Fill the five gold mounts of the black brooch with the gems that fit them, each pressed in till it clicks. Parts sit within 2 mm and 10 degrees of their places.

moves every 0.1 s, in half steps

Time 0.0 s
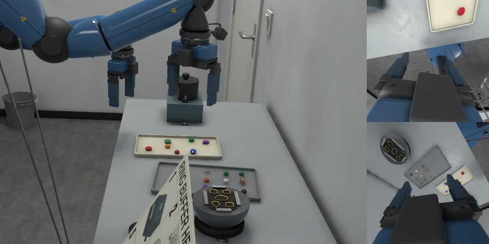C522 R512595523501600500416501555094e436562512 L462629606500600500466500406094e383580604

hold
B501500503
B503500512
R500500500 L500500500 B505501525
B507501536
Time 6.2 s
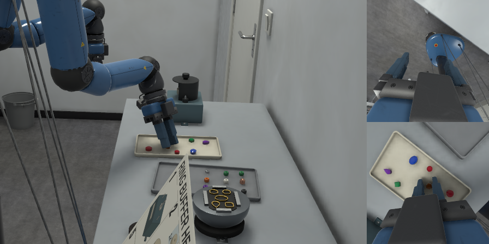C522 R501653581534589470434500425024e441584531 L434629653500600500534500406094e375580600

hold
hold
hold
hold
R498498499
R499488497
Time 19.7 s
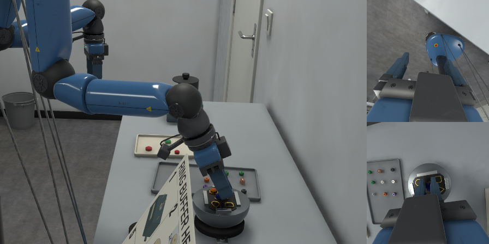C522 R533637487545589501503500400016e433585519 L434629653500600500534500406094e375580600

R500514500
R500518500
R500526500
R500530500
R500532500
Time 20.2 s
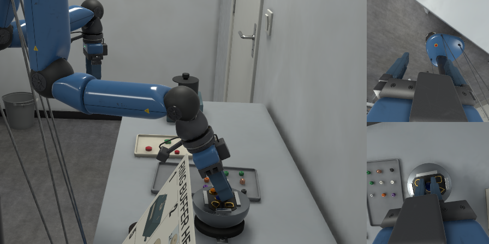C522 R533638487547588501503500400016e434585519 L433629653500600500534500406094e375580600

R500528500
R500518500
R500508500
R500502500
R500498500502498501510
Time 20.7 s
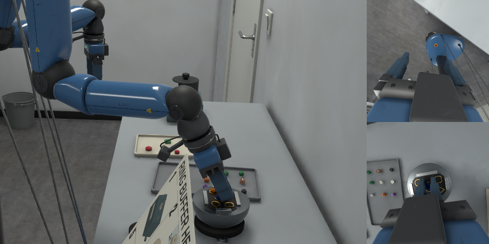C522 R533638487545589501503500400016e433585519 L434629653500600500534500406094e375580600

R500498500500500500506
hold
hold
hold
hold
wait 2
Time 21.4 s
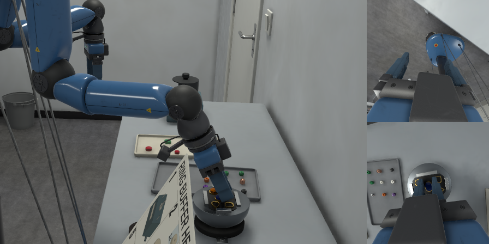C522 R533638487545589501502500400022e433585519 L434629653500600500534500406094e375580600

R498486503500498500500
R496474509
R491466528500494500500
R487462549500488500500
R481468572500482500500
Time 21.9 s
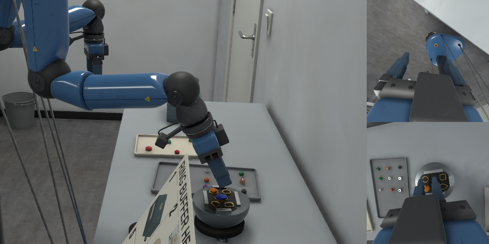C522 R531630493545589503508500400022e430585521 L434629653500600500534500406094e375580600

R476478590500478500500
R471490598500476500500
R473498599502474501500
R473506599503474499500
R473510599501474498500
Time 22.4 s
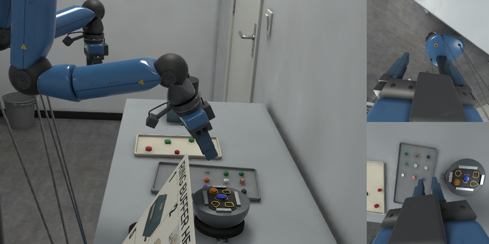C522 R524628519543589513530500405022e419584521 L434629653500600500534500406094e375580600

R473514599500476500500
R473518599502476501500
R474520598503474499500
R474524598503474499500
R472528597502476501500
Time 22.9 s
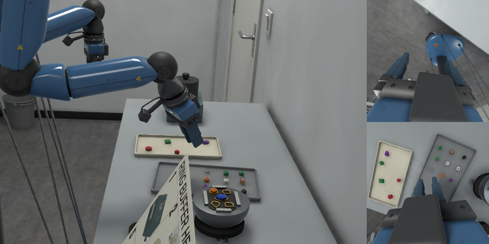C522 R516633547539589523551499414022e415583515 L434629653500600500534500406094e375580600

R473530595502476501500
R474534593500476500500
R475538589500478500500
R479538575503482499500
R484536557503486499500
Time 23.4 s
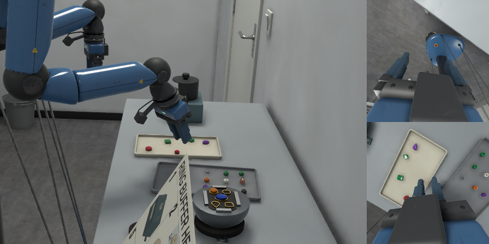C522 R510641569534589529566499425022e421584511 L434629653500600500534500406094e375580600

R488532536502490501500
R494526520
R497518508
R499510502500498500500
R500504500
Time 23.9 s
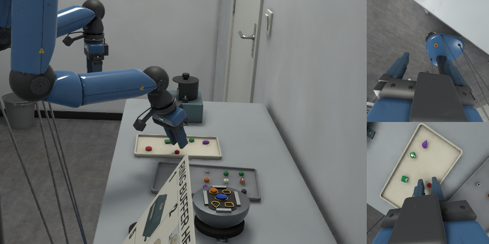C522 R507648576532589532571500430022e424584512 L434629653500600500534500406094e375580600

hold
R500502500
hold
hold
hold
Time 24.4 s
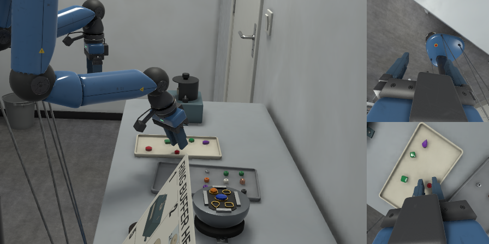C522 R507649576532589532571500430022e424584512 L434629653500600500534500406094e375580600

R501508498
R501516498
R500516500
R500512500
R500506500
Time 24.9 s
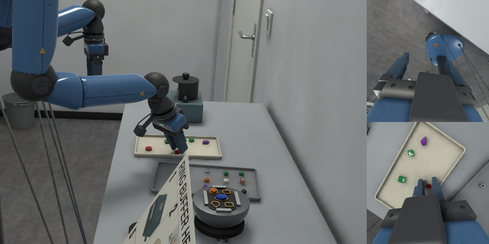C522 R508652576532589532571500430022e424584512 L434629653500600500534500406094e375580600

R500502500
hold
R500500500500500500478
hold
hold
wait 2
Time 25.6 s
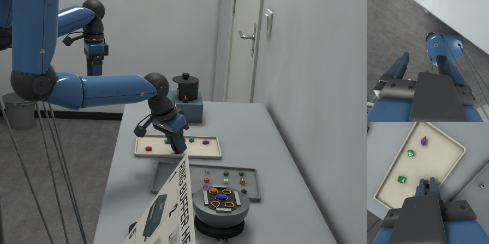C522 R508653576532589532571500430014e424584512 L434629653500600500534500406094e375580600

hold
R501492498
R501480496500502500500
R504468483500506500500
R512458464500510500500
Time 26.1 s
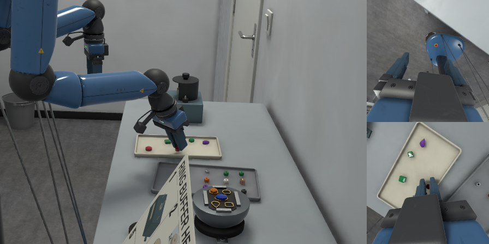C522 R508649574533589531570500428013e423584512 L434629653500600500534500406094e375580600

R520452444500514500500
R526454424500520500500
R532462411500526500500
R535470403500526500500
R536474402498526499500
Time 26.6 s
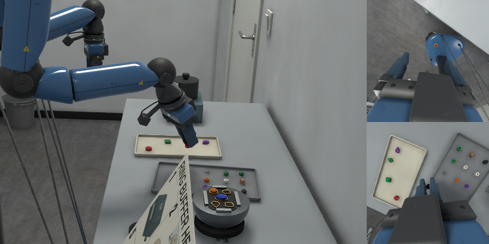C522 R516637553538589526555501416013e417583514 L434629653500600500534500406094e375580600

R535478401498528499500
R535482401498528499500
R536486399497528501500
R537488397497528501500
R536490399500528500500
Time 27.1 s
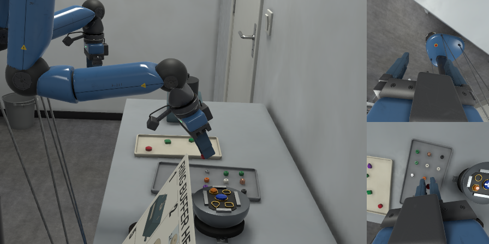C522 R525632525543589515532500405013e420584520 L434629653500600500534500406094e375580600

R536494399500528500500
R535496396497528501500
R531500406497526501500
R528502422498522499500
R520506441498518499500
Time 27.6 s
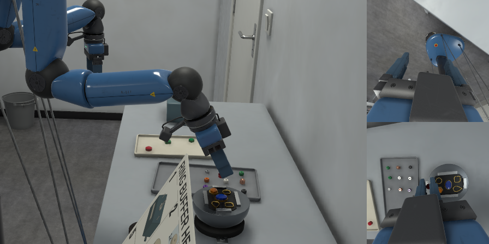C522 R534632500546589504508500400013e431585520 L434629653500600500534500406094e375580600

R513510458500512500500
R508510477500506500500
R503508492
R501504498
R500502500
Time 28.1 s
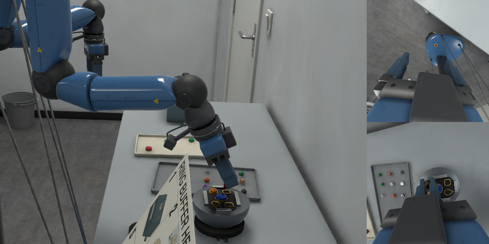C522 R536634494546589502503500400013e434585519 L434629653500600500534500406094e375580600

R500502500
hold
hold
hold
R500508500
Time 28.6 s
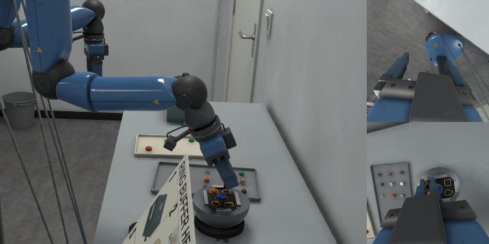C522 R536634494546589501503500400013e434585519 L434629653500600500534500406094e375580600

R499516502
R499514502
R500512500
R500516500
R500520500
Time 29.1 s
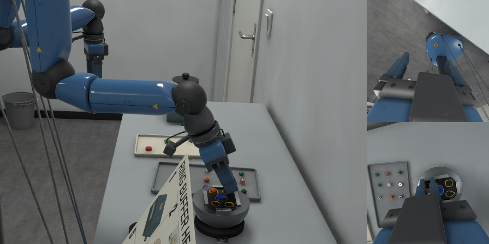C522 R536637494546589501503500400013e434585519 L434629653500600500534500406094e375580600

R498526499
R498530499
R498532499
R498530499
R498520499
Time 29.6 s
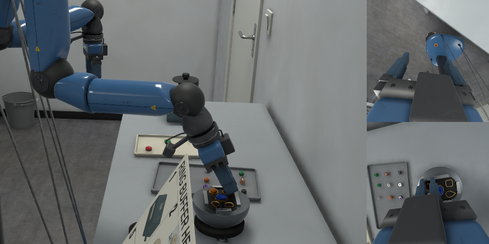C522 R536638494548588501503500400013e434585519 L433629653500600500534500406094e375580600

R498510499
R499504502
R500500500501500503510
R500498500500500500506
R498498499500500500500
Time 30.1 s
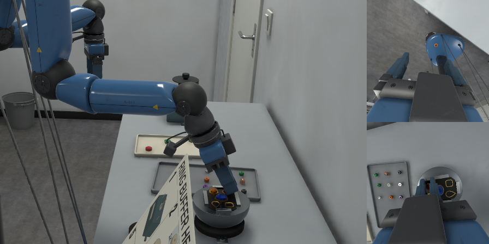C522 R536638494546589501503500400019e434585519 L434629653500600500534500406094e375580600

hold
R498500506
hold
hold
hold
hold
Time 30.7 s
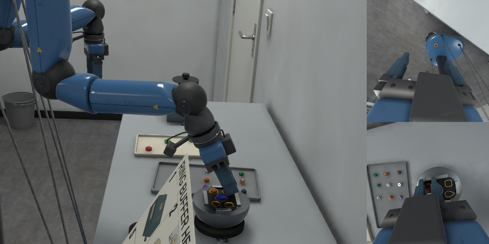C522 R536638494546589501503500400019e434585519 L434629653500600500534500406094e375580600

hold
hold
R497486508
R497472515500498500500
R495462533500494500500
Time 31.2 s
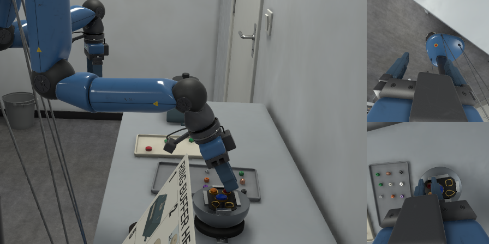C522 R536635495546589501503500400019e433585519 L434629653500600500535500406094e375580600

R492462552502490501500
R486468575502484501500
R484478593500480500500
R484490600500480500500
R483496602500480500500
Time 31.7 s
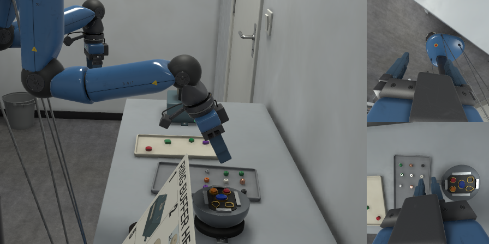C522 R532628516545589508518499402019e427585520 L434629653500600500534500406094e375580600

R485500603503480499500
R483506602503478499500
R483510602500478500500
R483512602500480500500
R485514603503480499500
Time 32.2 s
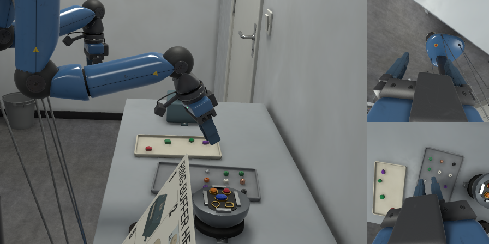C522 R528629544543589516536499407019e425585517 L434629653500600500534500406094e375580600

R485518603503478499500
R484520600502478501500
R484522600502480501500
R484524600500480500500
R483526599500480500500
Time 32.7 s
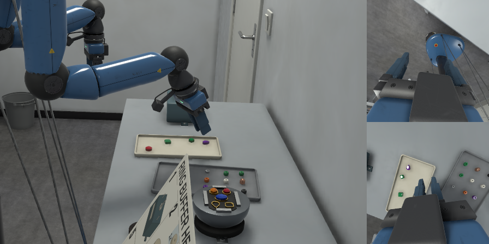C522 R523635572539589524554499416019e431585517 L434629653500600500534500406094e375580600

R484532597502480501500
R486536594502480501500
R487534578503484499500
R489532560503488499500
R495530537500492500500
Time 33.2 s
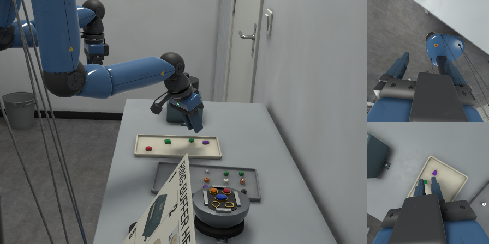C522 R519644595534589530566500425019e439585524 L434629653500600500534500406094e375580600

R497526519500496500500
R499518509
R499510502
R500504500
hold
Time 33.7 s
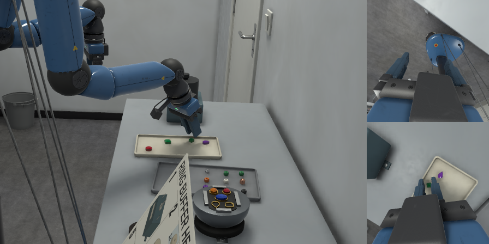C522 R518649598534589531567500426019e441585525 L434629653500600500534500406094e375580600

R500500500
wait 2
R500500500500500500504
hold
R500504500500498500500
R500512500
R500516500
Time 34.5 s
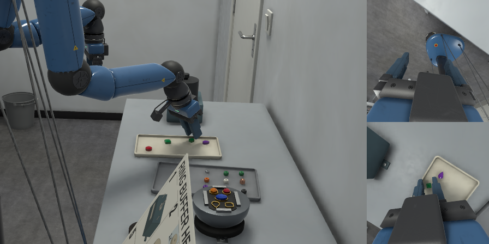C522 R518651598534589531568500427023e441585525 L434629653500600500534500406094e375580600

R500516500
R502510501
R500504500
hold
R500500500500500500477
hold
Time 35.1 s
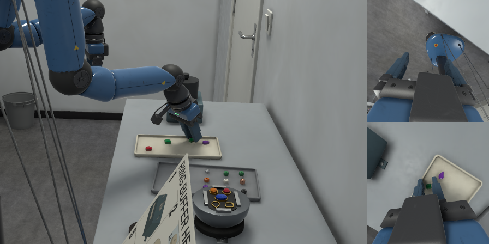C522 R519653598534589531568500427023e442585526 L434629653500600500534500406094e375580600

hold
hold
hold
hold
R498496499
R499486497
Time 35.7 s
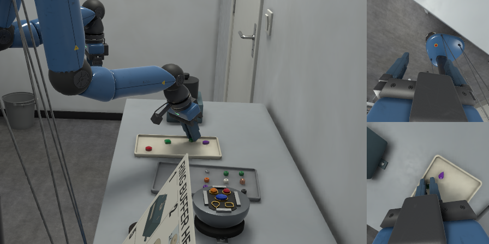C522 R519652598534589531568500427013e442585526 L434629653500600500534500406094e375580600

R501476491
R503464473500504500500
R508456452500510500500
R510456430500514500500
R513462412500516500500
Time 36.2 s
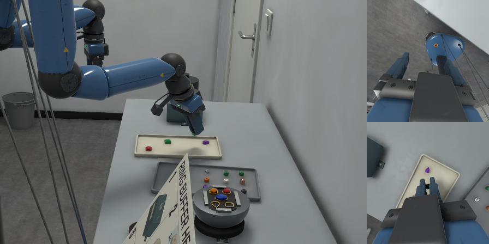C522 R520641585536589529562500422013e437585521 L434629653500600500534500406094e375580600

R515468405500516500500
R516474403500518500500
R517480401498518499500
R517482398498518499500
R517484398500520500500
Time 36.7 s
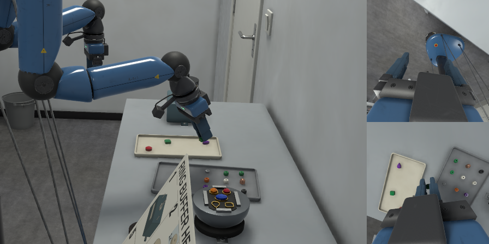C522 R525635558540589523548501413013e427585516 L434629653500600500534500406094e375580600

R517486398499520502500
R515490397497518501500
R515492397498518499500
R515492397498520499500
R515494397498520499500
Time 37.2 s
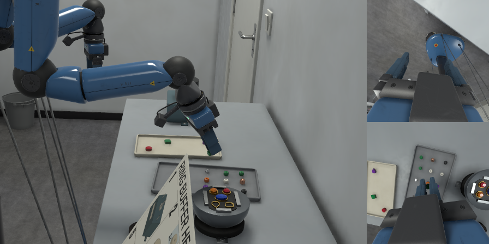C522 R529632530543589515532501405013e424585518 L434629653500600500534500406094e375580600

R518496397497518501500
R518498397499518502500
R516498396499520502500
R516500396498520499500
R516502396498518499500
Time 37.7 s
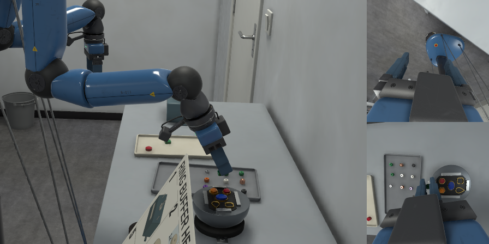C522 R534631501545589508516501401013e430585520 L434629653500600500534500406094e375580600

R515502397497518501500
R514504413499516502500
R512508431500514500500
R507510450498510499500
R505510467497506501500
